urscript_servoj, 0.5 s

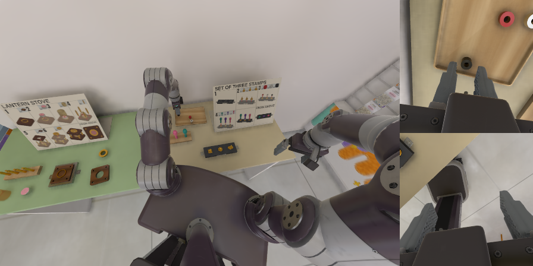R joints 16 -8 13 128 1 47 -16, 303 -255 276, 1 0 -100, 0 -100 0, 94. L joints 21 56 12 72 0 39 -80, 522 367 52, 1 0 -100, -85 -53 -1, 28. Torso joints 782. Base. Camera 5 23 782, 47 17 -87, 33 -94 0
servoj([0.2759, -0.1429, 0.2303, 2.2285, 0.0107, 0.8153, -0.2832]) # right
rq_move(0) # right
servoj([0.3706, 0.9749, 0.2176, 1.2518, 0.0059, 0.6888, -1.3900]) # left
rq_move(178) # left
set_torso([0.782])
set_base([0.000, 0.000, 0.0000])

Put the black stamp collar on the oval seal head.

servoj([0.2765, -0.1439, 0.2304, 2.2294, 0.0108, 0.8151, -0.2840]) # right
servoj([0.3675, 1.0499, 0.2318, 1.2074, 0.0062, 0.6425, -1.3870]) # left
set_base([0.000, 0.000, -0.0001])
